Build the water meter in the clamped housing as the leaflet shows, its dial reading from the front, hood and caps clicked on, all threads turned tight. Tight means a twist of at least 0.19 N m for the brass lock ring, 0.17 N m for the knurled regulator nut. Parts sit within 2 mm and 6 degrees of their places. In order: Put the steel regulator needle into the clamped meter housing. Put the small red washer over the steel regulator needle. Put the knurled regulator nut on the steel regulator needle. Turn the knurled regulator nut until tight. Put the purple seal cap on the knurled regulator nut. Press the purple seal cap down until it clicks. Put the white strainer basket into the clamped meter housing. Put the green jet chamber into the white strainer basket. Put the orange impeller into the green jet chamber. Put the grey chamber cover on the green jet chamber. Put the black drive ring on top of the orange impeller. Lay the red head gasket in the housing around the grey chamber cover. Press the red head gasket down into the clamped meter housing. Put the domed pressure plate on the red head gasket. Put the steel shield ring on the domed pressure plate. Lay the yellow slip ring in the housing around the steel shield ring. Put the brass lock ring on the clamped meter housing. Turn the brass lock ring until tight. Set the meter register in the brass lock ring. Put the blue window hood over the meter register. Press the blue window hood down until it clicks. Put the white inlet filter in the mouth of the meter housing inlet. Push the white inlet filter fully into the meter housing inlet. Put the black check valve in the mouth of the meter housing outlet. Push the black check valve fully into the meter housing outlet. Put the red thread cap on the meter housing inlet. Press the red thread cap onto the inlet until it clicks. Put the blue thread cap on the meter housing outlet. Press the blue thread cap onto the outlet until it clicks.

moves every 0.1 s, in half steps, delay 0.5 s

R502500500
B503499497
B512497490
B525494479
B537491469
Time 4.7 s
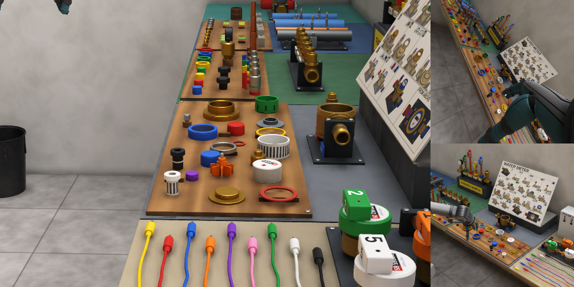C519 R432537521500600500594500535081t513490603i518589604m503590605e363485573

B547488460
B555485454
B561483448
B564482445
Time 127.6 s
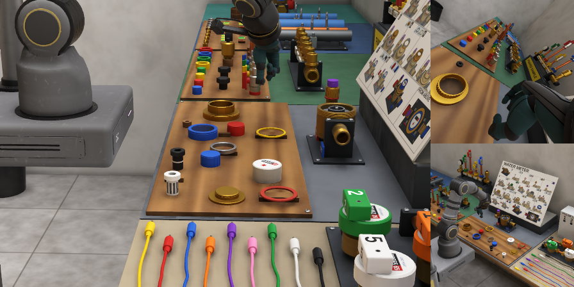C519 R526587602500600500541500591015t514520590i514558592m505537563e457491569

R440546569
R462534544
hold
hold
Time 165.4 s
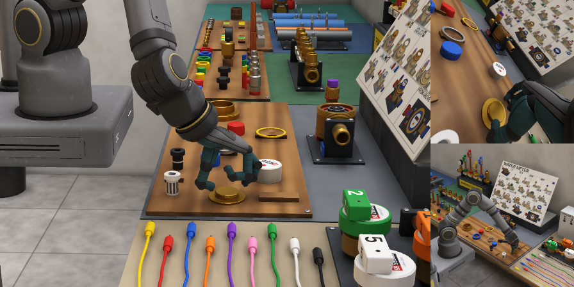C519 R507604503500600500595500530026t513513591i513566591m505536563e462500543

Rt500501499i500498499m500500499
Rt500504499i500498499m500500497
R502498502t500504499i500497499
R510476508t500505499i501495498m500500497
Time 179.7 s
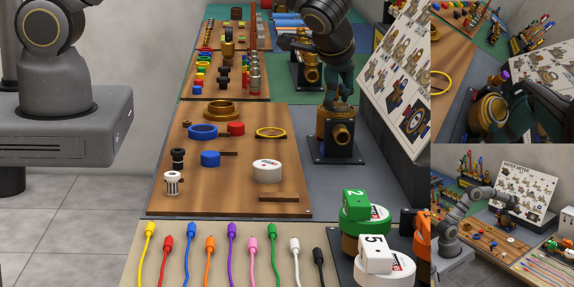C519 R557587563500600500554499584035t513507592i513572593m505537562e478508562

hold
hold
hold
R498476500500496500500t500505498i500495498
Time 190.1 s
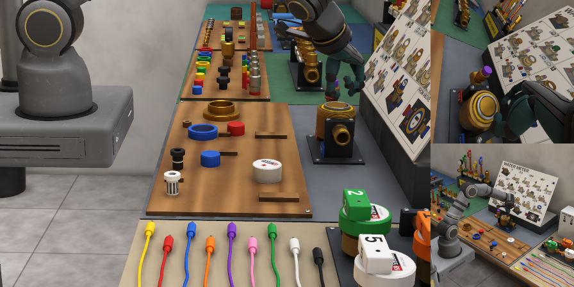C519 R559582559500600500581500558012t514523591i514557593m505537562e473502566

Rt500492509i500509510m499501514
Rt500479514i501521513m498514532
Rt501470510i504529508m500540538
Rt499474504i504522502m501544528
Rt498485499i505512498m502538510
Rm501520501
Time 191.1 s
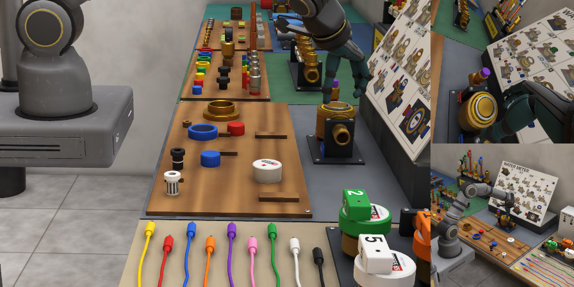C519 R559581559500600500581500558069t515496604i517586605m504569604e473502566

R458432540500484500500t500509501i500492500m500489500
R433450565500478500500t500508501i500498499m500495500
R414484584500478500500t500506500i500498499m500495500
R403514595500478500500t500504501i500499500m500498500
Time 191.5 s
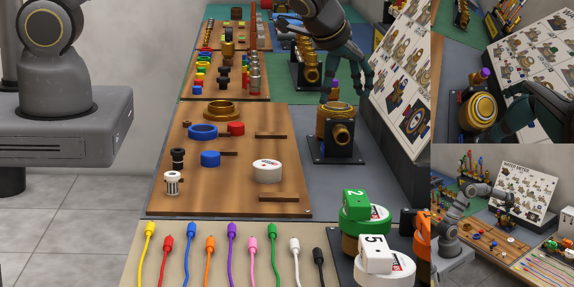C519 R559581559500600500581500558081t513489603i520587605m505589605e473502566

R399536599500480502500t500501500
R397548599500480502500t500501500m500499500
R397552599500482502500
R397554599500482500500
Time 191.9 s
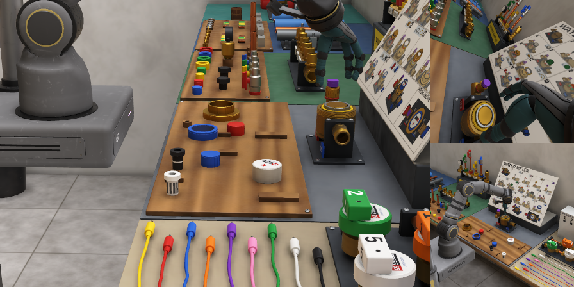C519 R555573564500600500577500563070t513498604i520579606m505580605e467497567

R397552599500482500500
R397552599500482500500
R397552599500482502500
R399552597500482502500
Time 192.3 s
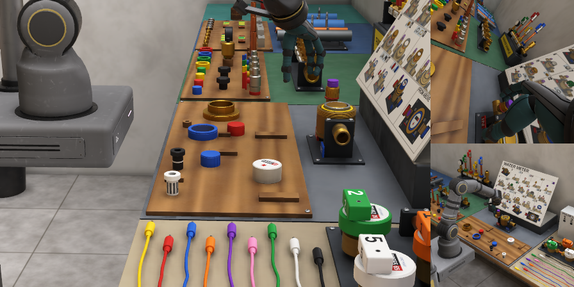C519 R540576579500600500570500571065t513501605i520578605m505578605e456491570

R408548587500484502500
R420540574500486502500
R445528549
hold
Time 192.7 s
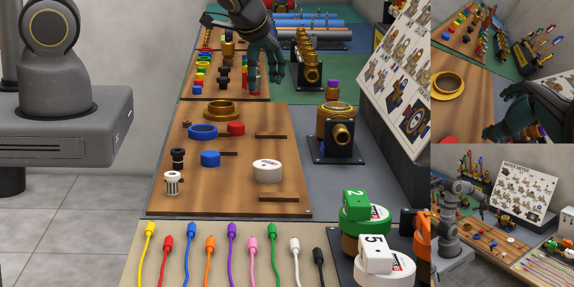C519 R524584594501600500563500578064t513501605i520578606m505578605e449488571

R490506509502498500500
hold
R500500500
hold
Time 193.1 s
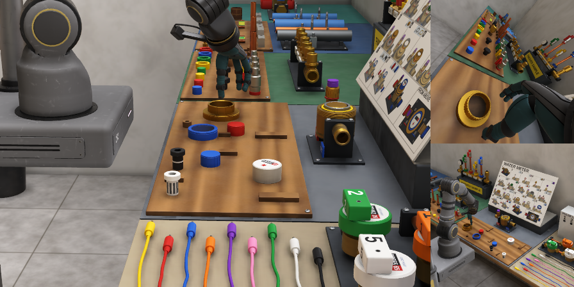C519 R509592608500600499556500583064t513501605i520578606m505578605e445487573

hold
hold
R500510498
R500522498
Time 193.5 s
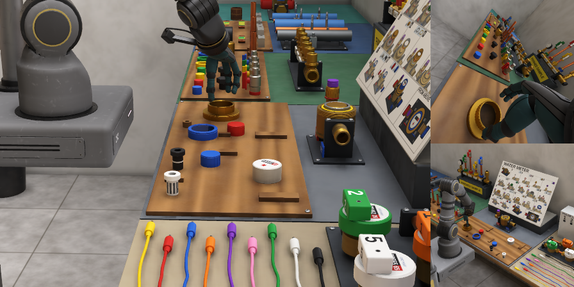C519 R506594612500600500554500584064t513501605i520578606m505578605e445487573

R500532500
R500536500t499502500i500498500m500497500
R502528500t499504500i500496500m500495500
Rm500495500
R502508498t500504500i500496500m500495500
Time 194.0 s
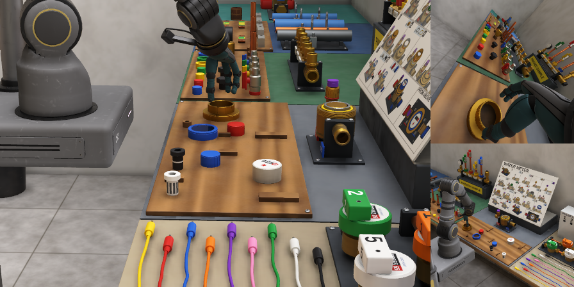C519 R505594612500600500554500584064t513501605i520578606m505578605e445487573

Rt500504500i500496500m500495500
Rt500504500i500496500m500495500
R500500500t500499500i500496500m500495500
Ri500496500m501500500
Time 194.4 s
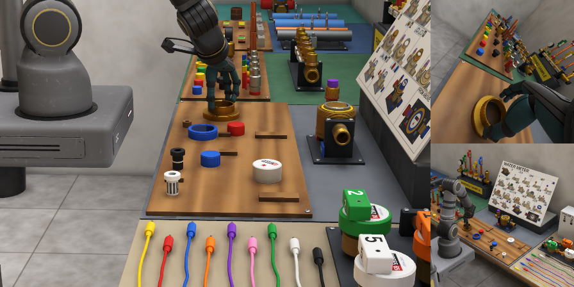C519 R505599612500600500554500584060t513503605i520576605m505575605e450489574

Ri500495500m500501500
Ri501500500m500499500
Rt501508500i500498500m500495499
Rt501515499i500496499m500492498
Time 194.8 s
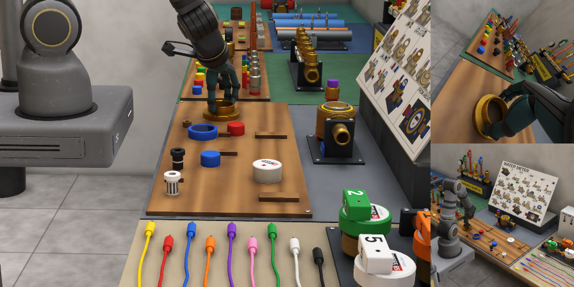C519 R506600612500600500554500584052t513506605i520571605m505570605e451489575

Rt501518498i499493499m500492498
Ri499493499
Rt501517498i499491499m500490498
hold
hold
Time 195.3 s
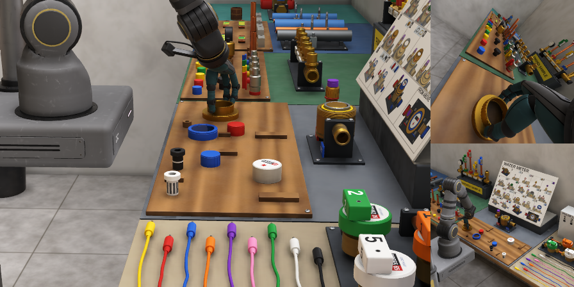C519 R505600612500600500554500584051t512505605i520569606m505568605e451489575

R506476494500496500500
R515454487500492500500
R536434468500484500500
R555426447500478500500
R574430426500472500500
R584436414498470502500
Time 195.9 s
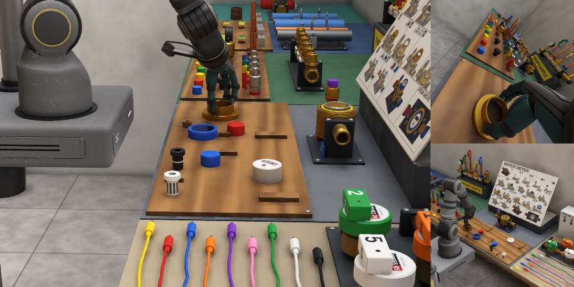C519 R505600612500600500554500584049t513507604i520568605m506568605e451489575

R591442406498468502500e552518495
R593444407498470502500
R593446405500470500500
R595446407500472500500
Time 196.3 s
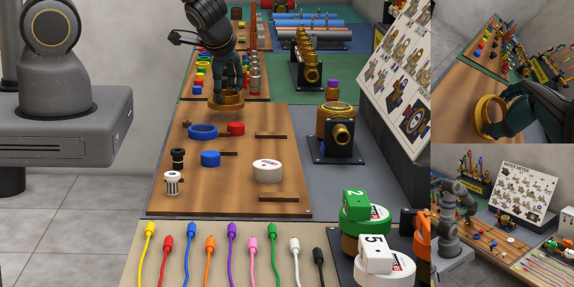C519 R509592609500600501548499588049t513507604i520568605m506567605e448488573

R595446407500472500500
R595446407500470500500
R595448407500470498500
R595454407500468498500
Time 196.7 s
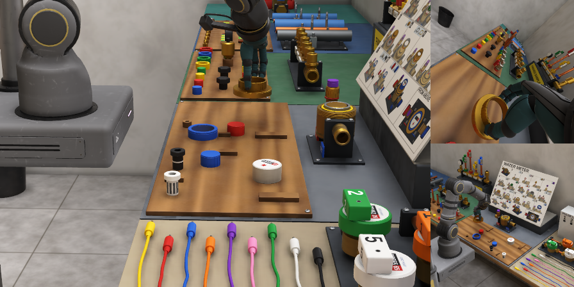C519 R523583596500600500533500594049t513507604i520568605m506567605e454490572

R593476411500466498500
R584504418500462498500
R563540437500464498500
R540560458500470498500t500517498
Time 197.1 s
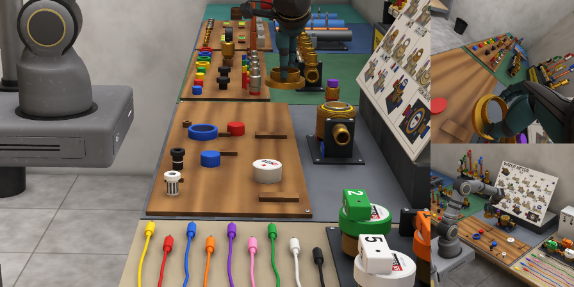C519 R537575582499600500519500598049t513507604i520568605m506567605e466496569

R521554479
R508532490500490498500
hold
hold
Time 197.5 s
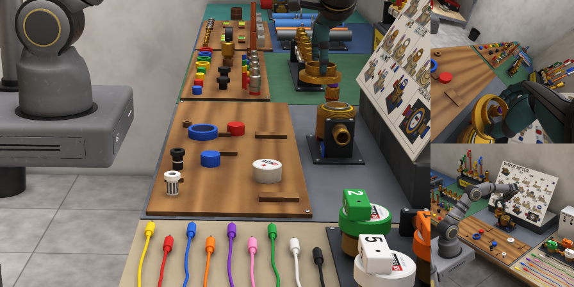C519 R552570569499600500501500600049t513507604i520568605m506567605e481511562

R500500500
hold
R500498500
hold
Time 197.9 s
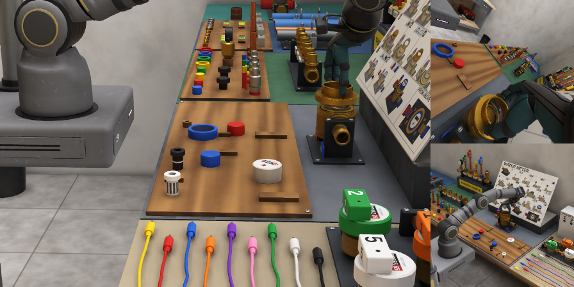C519 R557578563500600500488500599049t513507604i520568605m506567605e488525558

hold
hold
hold
hold
hold
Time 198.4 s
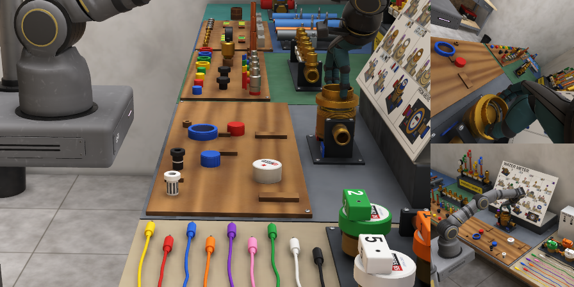C519 R557579563500600500487500599049t513507604i520568605m506567605e488525558

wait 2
R498500500
R498504500
R498508502
R498512502
R500514500
R500514500
R500512500
hold
R498504500
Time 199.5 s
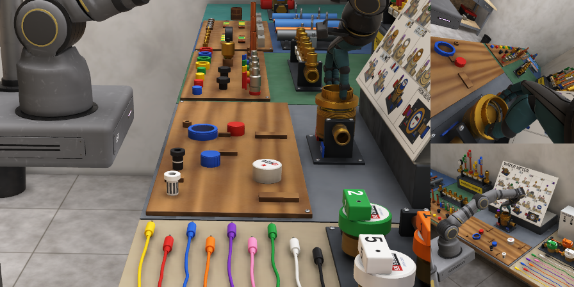C519 R557579563500600500487500599049t513507604i520568605m506567605e488525558

hold
R498498498
hold
hold
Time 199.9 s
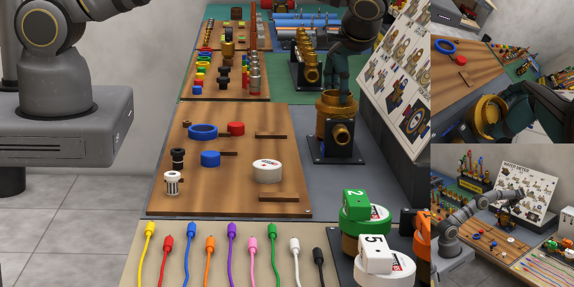C519 R557582564500600500487500599049t513507604i520568605m506567605e488525558

R498496498500528500500
R500496498500558500500e469432518
R500494500500596500500
R500492500500626500500
R498490498500644500500
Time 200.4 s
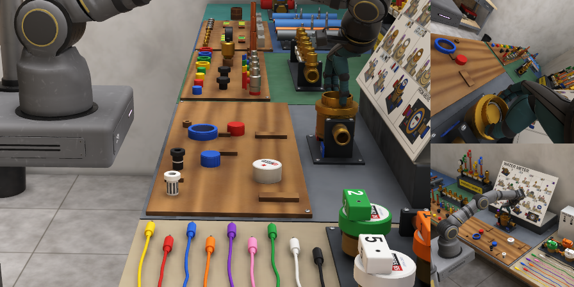C519 R557582564500600500487500599049t512507604i520568605m506568605e488525558

R498490498500654500500
R496488498500656500500
R496488498500656500500
R496490498500654500500t503518498e441462595
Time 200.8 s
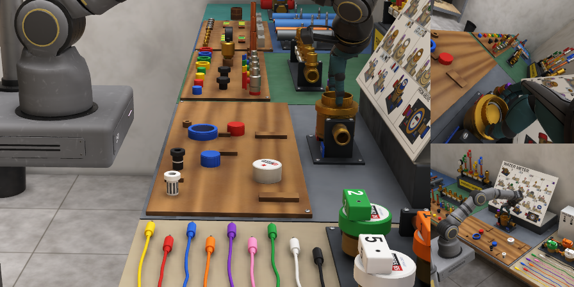C519 R557582564500600500518500598048t512507604i520568605m506567605e485518560

R496492498500650500500e462492628
R496494498498648500500e481536673
R498494498498650498500t504515499i499489499m499488498
R500492500494654498500
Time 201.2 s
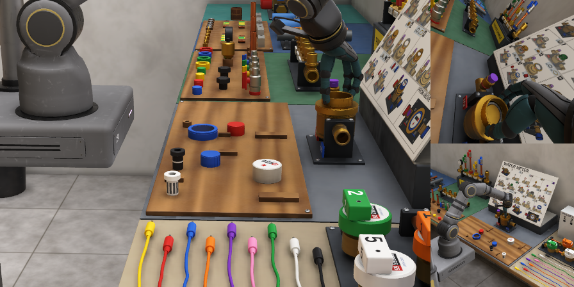C519 R557582564499600500583501556049t511507604i520567605m506567605e472502567

R502490502494656498500
R502492504492658498500
R502496504492656498500t499516498m500490498
R500498504492644500500
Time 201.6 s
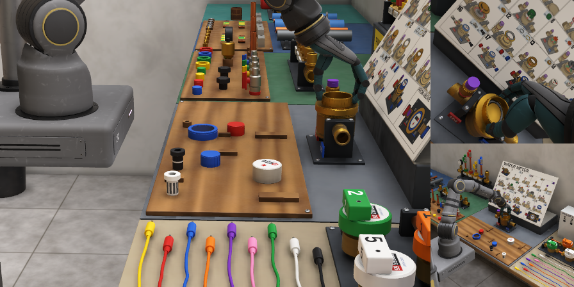C519 R557582563497600502598503480048t513509604i520570605m506569605e466498584

R498502502494624502500t501515498i499492499m500492498
R498502502496588502500t502506500i500497500m500496499
R498502500t502499500i500501500m500499500
R498500500498502502500t502499500i500501500m500501500
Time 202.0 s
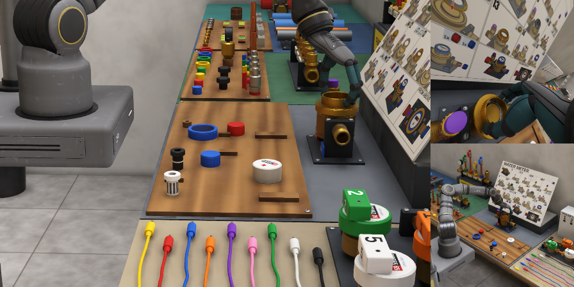C519 R557582563499600503552503415048t513507605i520568605m505567606e468519610

R500498500500458502500t502498500i500502500m500501500e473488529
R500496500500414502500t502498500i500502500m500502500
R500494500500380502500t501496500i500505500m500504500
R498494500500360500500t500498500i500505500m500506499
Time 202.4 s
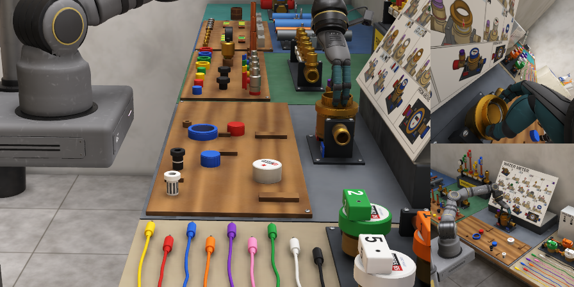C519 R557582563501600500493501400050t511507604i520569605m505569606e479534608

R496496498498350500500
R496500498498344500500m501502500
R496500498498344498500
R498496500498346496500e480368297
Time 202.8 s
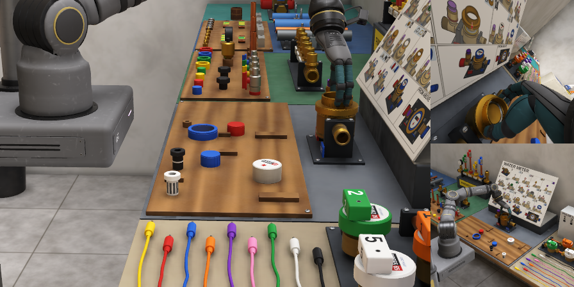C519 R557582563500600501514501401055t513504604i520571605m505571606e477533610

R502486502498350494500
R504484504498348494500
R506486502500346494500
R506488498502344494500m500499500e553534403
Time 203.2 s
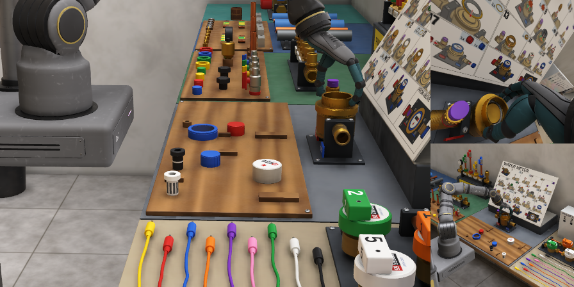C519 R557583563498600502580503440061t513503604i520576605m505576605e467514608

R504494496504342496500
R502500496506340498500
R500504496504340500500t500502500i500499500
R498506494504352500500t500506500i500495500m500495500
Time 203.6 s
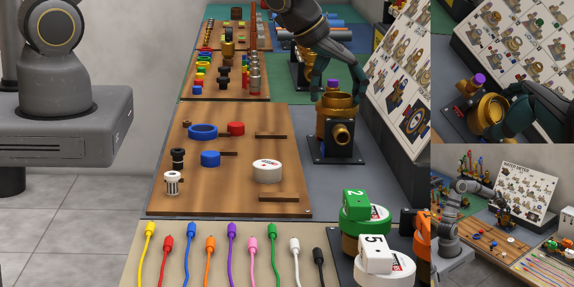C519 R556583564497600499599503514061t513503604i520576605m505576605e466497579

R496508494504372500500t500501500
R494506494502408500500i500495500m500495500
R496506496502446502500i500495500m500495500
Ri500495500m500495500
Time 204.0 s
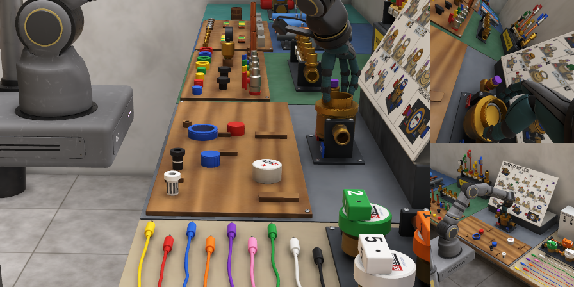C519 R557581564500600498556501583061t513503604i520576605m505576605e474504566

R498500498500494502500t500502500i500499500m500499500
R498500496500518500500t500507500i500498500m500498499
R498498496500546500500t500513500i499495500m500495499
R500496498500582500500t501518499i499492499m500492498e453408524
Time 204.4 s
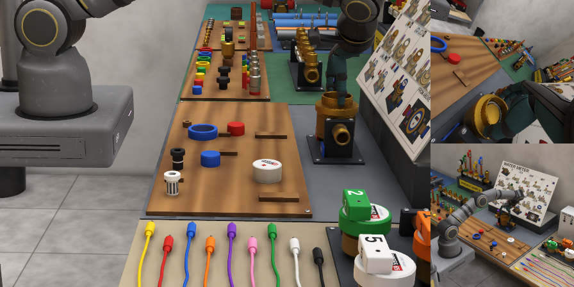C519 R557582564501600500494500600054t513504604i520570605m505570605e487521559

R500494500500614500500t502516499i499491499
R500492500500638500500t502517498i499490499m500490498
R498490498500650500500
R498490498500656500500
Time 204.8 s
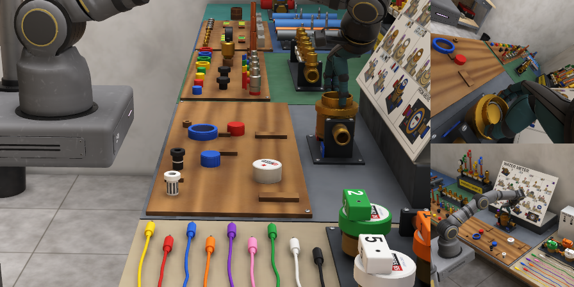C519 R557583564500600500492500600051t512506604i520569605m505569605e488525558

R496490496500656500500
R496490496498654500500e436452587
R496492498498650500500e454480616
R496494498498648500500e474518657
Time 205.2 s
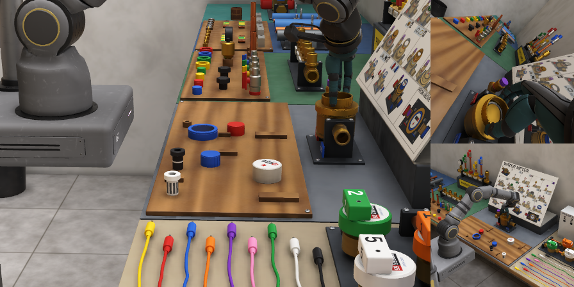C519 R557582564500600500547500588049t513507605i521568605m505568605e480510562

R498496496498650498500
R500494498496652496500t502514499i498488499m500488498
R502492500494654496500
R502492502492656498500
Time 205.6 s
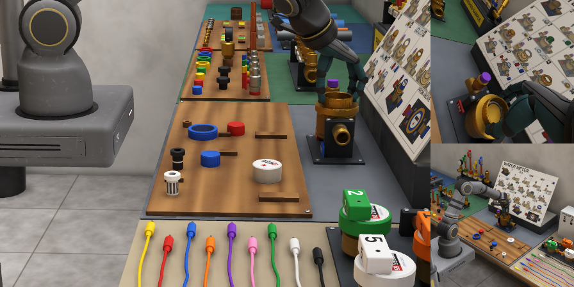C519 R557582563498600500597502526048t512508604i521569605m505569605e468498571

R502494502492656498500t498516498m500491499
R500498502494650500500
R498500500494632500500
R498502500496604500500t501510500i499495500m500495499
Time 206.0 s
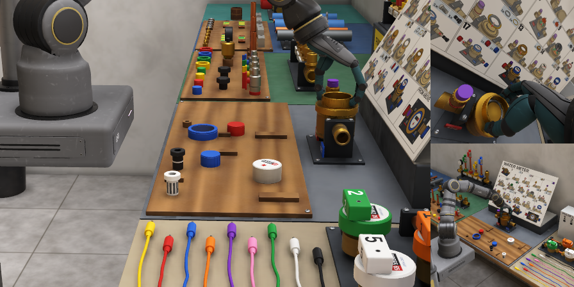C519 R557583563498600503586503449048t515509605i521570605m505569605e466504596

R498502500496566502500t502501500i500499500m500499500
R498500500498522502500t502499500i500501500m500501500
R498498500500476502500t502498500i500501500m500501500e483496519
R500496500502432500500t502498500i500502500m500502500
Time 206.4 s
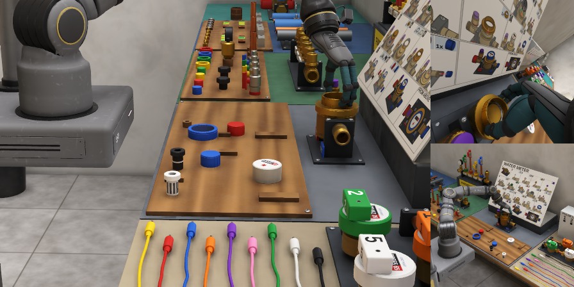C519 R557583563500600502523502403048t511507605i520568605m505568606e472527612

R500494500502392500500t501497500i500502500m500502500
R500492500500366500500t500497500i500505500m500506499
R498494498498352500500t500499500
R496498498498346500500i499503500m500503500
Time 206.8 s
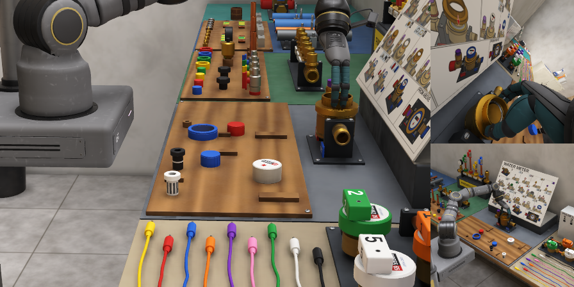C519 R557583563500600500490500401052t512506605i521570605m505570606e480535607

R496500498500344498500
R496498500500344498500
R500488502498348494500e486398295
R502486504498350494500m501499500e501448322
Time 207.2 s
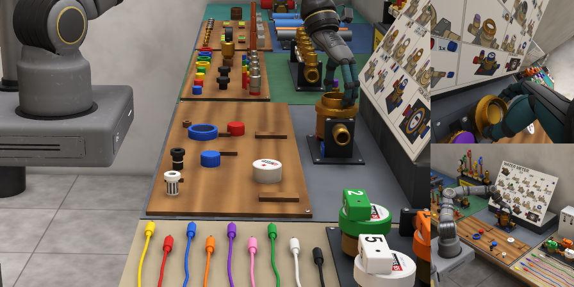C519 R557582563499600502542502409059t513503605i521574606m505574605e472528612

R506486504500348494500e521490361
R506488500502344494500m501498500e543524392
R506492498504342494500
R504498496506340496500
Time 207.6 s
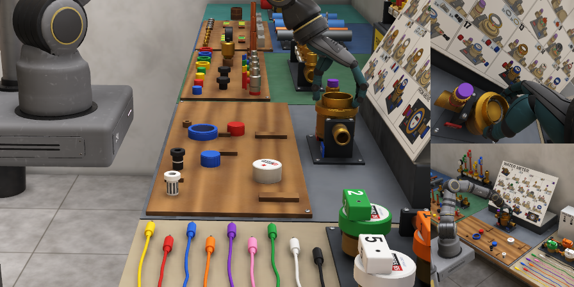C519 R556583563497600502595503468061t513503605i520576606m504577605e466503595

R502502496506340498500
R498506494504346500500t500503500i500497500m500496500
R496508492504364500500t499500500i500496500m500495500
R494508494502392500500i500496500m500495500
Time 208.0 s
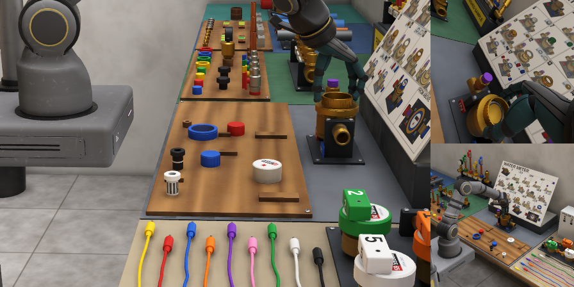C519 R556582564498600498589503545060t513503605i520576606m506575605e468498572

R494506494502430502500i500496500m500495500
Ri500496500m500495500
Ri500496500m499500500
R498500498500496500500i500496500m500501500
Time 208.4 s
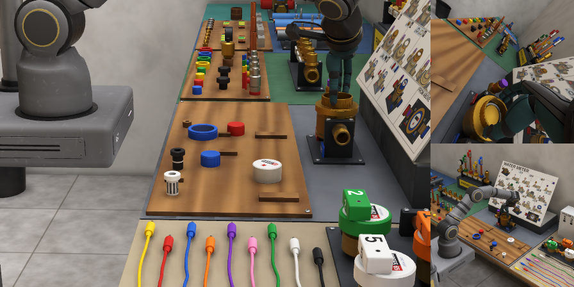C519 R557582564500600499526501596058t513503605i520574606m506573605e480510561

Rt500503500i500499500m500498500
Rt501509500i500497499m500495499
Rt501515499i500494499m500492498
Rt501515499i500493499m500491498
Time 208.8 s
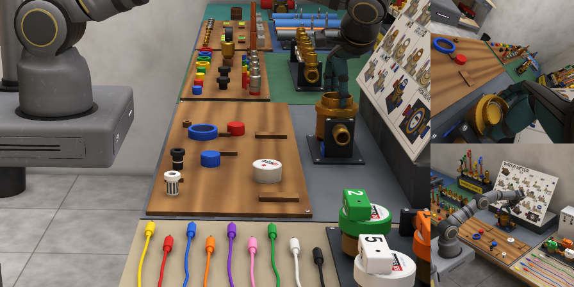C519 R557583564500600500488500599054t512503605i520570606m505569605e488525557

R500498498500508500500t501516498i499490499m500489498
R500496498500532500500
R500494498500564500500
R502492498500602500500m500489498e440394529
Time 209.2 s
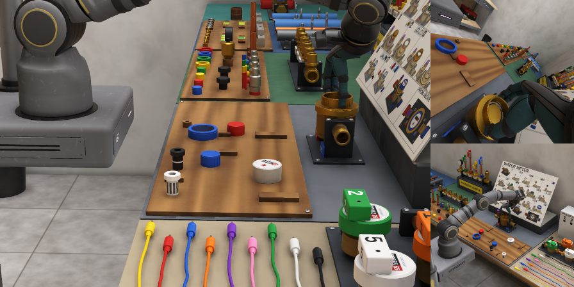C519 R557583564500600500487500599049t513507605i520569605m505569605e488525557

R502492498500630500500
R500490498500648500500
R498490496500656500500
R498488496500658500500t499517498
R496488496498656500500
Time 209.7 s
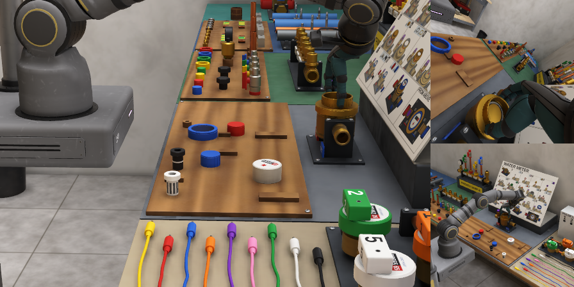C519 R557583564500600500499500600048t513508604i520568605m505569605e486521558

R496490496498652500500
R496492494498648500500e465496636
R498494494498648498500
R498494494496648498500
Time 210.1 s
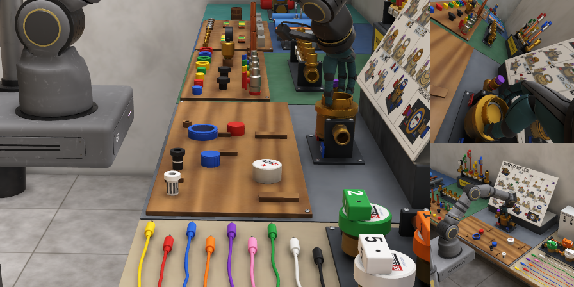C519 R557583564499600500565500576048t514506604i520567605m506567605e475504564

R500492496494650496500t500514499i499488499m499487498
R500492498492654498500
R500492500492656498500
R498496502494656500500t497516499i498491499m500490498
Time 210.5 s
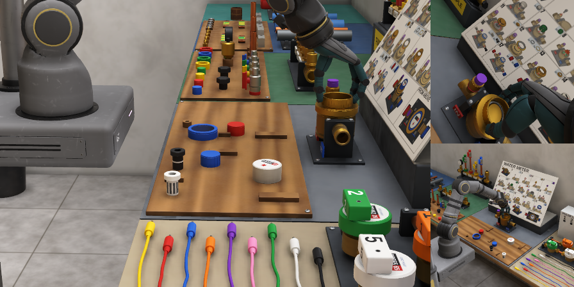C519 R557583564497600501600503505048t512509604i520569605m506570605e466497577

R498500502494642500500
R496502500494620500500t499514499i499494499m500492498
R496502500496584502500t501505500i500498500m500497500
R496500500498546502500t502499500i501500500m499500500
